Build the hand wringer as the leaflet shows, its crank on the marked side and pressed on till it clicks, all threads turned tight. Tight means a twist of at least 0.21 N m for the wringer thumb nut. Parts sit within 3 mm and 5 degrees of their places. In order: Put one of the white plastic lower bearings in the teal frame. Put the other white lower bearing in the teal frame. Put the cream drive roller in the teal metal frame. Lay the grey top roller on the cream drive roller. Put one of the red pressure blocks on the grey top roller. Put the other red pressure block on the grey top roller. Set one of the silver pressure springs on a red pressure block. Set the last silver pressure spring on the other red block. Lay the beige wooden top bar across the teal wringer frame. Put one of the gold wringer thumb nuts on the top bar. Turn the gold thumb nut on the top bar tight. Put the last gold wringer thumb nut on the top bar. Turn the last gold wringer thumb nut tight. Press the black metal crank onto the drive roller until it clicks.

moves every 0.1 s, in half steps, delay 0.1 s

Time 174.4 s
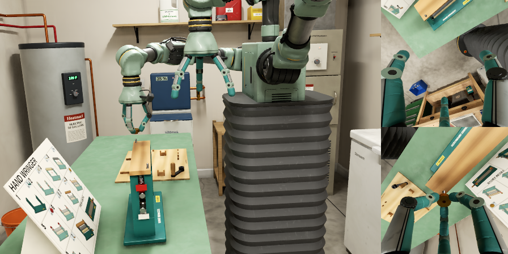C513 R445567548500600500406500467023t500480646i517509646m483509646e478503611 L502527481500600500494500600142t500582647i571459647m429459647e570463460

hold
hold
hold
hold
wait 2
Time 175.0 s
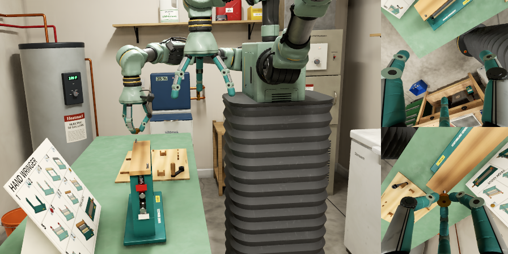C513 R445567548500600500406500467023t500480646i517509646m483509646e478503611 L502527481500600500494500600142t500582647i571459647m429459647e570463460

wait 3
R502498504
R501502506498500499500
R501508506
R502512504
R502512504
R503512503
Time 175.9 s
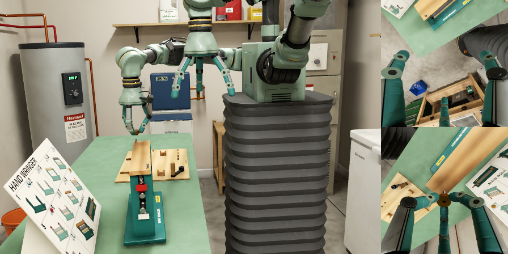C513 R445569548501600500406501467023t500480646i517509646m483509646e477505611 L502527481500600500494500600142t500582647i571459647m429459647e570463460

R503512503
R503512503t500508497i492493496m506496498
R503510503
R503508503
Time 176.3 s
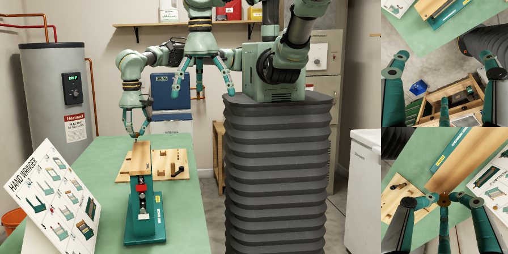C513 R445571548501600500406501467023t500480646i517509646m483509646e477506611 L502527481500600500494500600142t500582647i571459647m429459647e570463460

R505508504
R505508504
R503510505
R502510504
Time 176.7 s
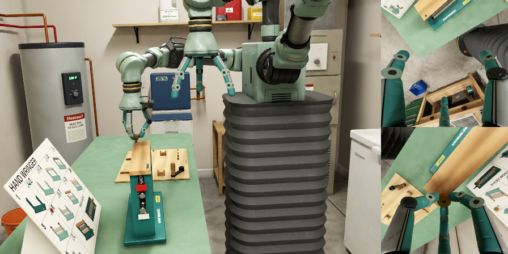C513 R445572548501600500406501467023t500480646i517509646m483509646e477507611 L502527481500600500494500600142t500582647i571459647m429459647e570463460

R502508504
hold
hold
Rt500509496m507496496
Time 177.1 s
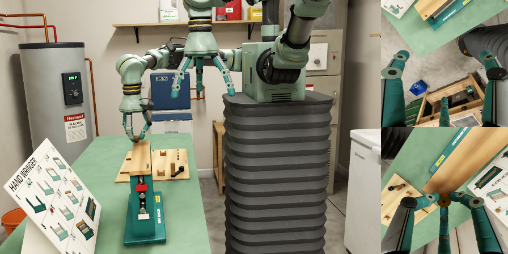C513 R445574548501600500406501467023t500480646i517509647m483509646e477508611 L502527481500600500494500600142t500582647i571459647m429459647e570463460

hold
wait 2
R505496504500546500500
R505496504500592500500
R505498504500632500500
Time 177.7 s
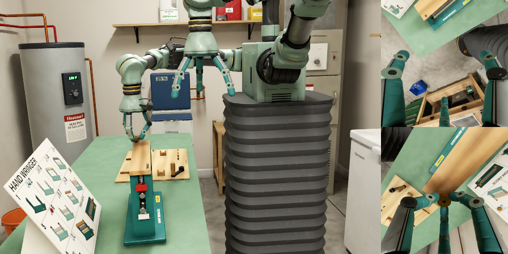C513 R445574548501600500403501476023t500480646i517509647m484509646e477508611 L502527481500600500494500600142t500582647i571459647m429459647e570463460

R505498504500648500500e498520499
R505498504500654500500i490493495m506494497
R505498504500656500500t500510496i488493494m508493496
R505498504500656500500t500511495i487492493m509493495
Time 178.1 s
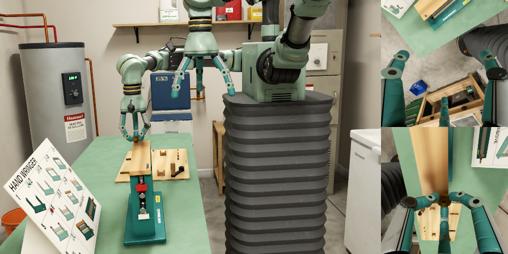C513 R445574549501600499420501560023t500480646i517509647m483509646e476510613 L502527481500600500494500600142t500582647i571459647m429459647e570463460

R505498504500656500500
R505498504500656500500
R505498504500656500500
R503496503500656500500e502522494
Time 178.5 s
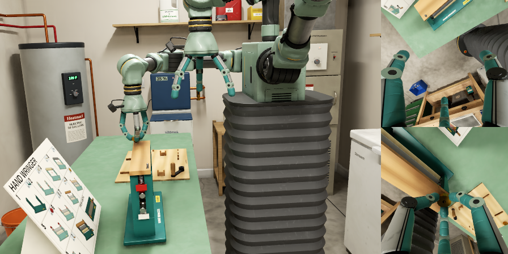C513 R445574549500600499490501599022t500480646i517509646m483509646e476512613 L502527481500600500494500600142t500582647i571459647m429459647e570463460

R503496503500656500500
R503498503500656500500
R503498503502656501500
R503498503502656501500
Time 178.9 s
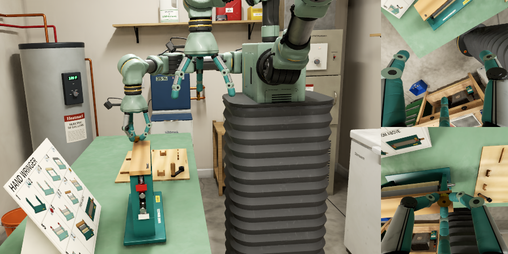C513 R445574548500600499558501581022t500480646i517509646m483509646e476515613 L502527481500600500494500600142t500582647i571459647m429459647e570463460

R503498503500658500500e504526485 Le491500498
R503498503500658500500
R503498503500656500500
R503498503500656500500
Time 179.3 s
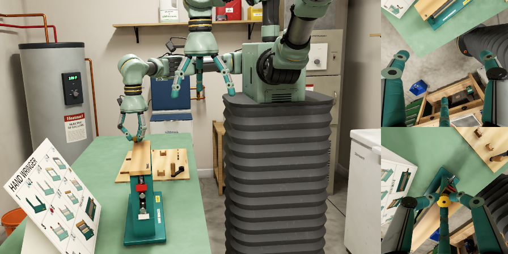C513 R445574548500600500599500511022t500480646i517509646m483509646e476518612 L502527481500600500494500600142t500582647i571459647m429459647e570463460

R503498503500656500500
R502498504500656500500e504508485
R502498504500656500500
R502498504500656500500e503498487
